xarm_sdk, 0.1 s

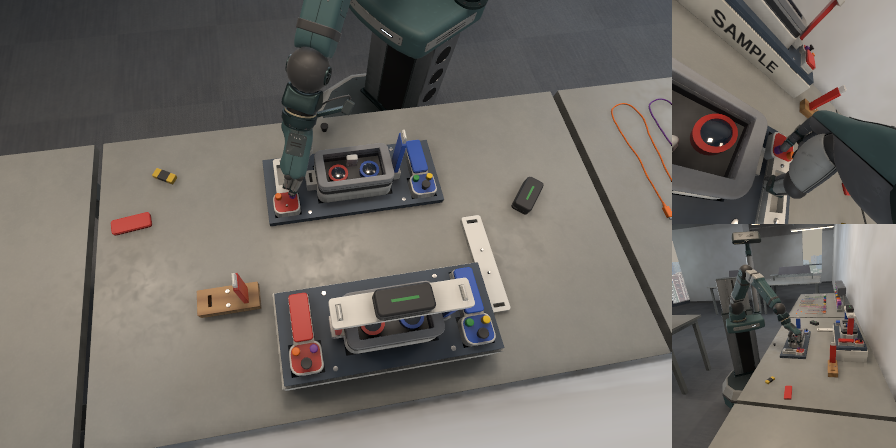R 583 289 62, 4 -14 -99, 78 62 -6, 28, tips 15 17 124, 15 76 126, 6 44 74. Base. Camera 806 658 826, -27 -28 -92, -77 64 3
arm.set_servo_cartesian([582.6, 288.5, 61.8, -176.6, 7.4, 129.2])
arm.set_gripper_position(246)
arm.move_thumb(15.0, 17.2, 124.3)
arm.move_index(14.5, 76.2, 125.6)
arm.move_middle(6.1, 43.8, 73.8)
base.move(0.0, 0.0, 0.0)

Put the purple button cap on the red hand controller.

arm.set_servo_cartesian([584.1, 287.7, 65.8, -174.7, 7.3, 129.4])
arm.set_gripper_position(249)
arm.move_thumb(15.2, 17.6, 124.3)
arm.move_index(15.9, 77.1, 126.5)
arm.move_middle(5.8, 43.8, 73.4)
base.move(0.1, 0.0, 0.0)
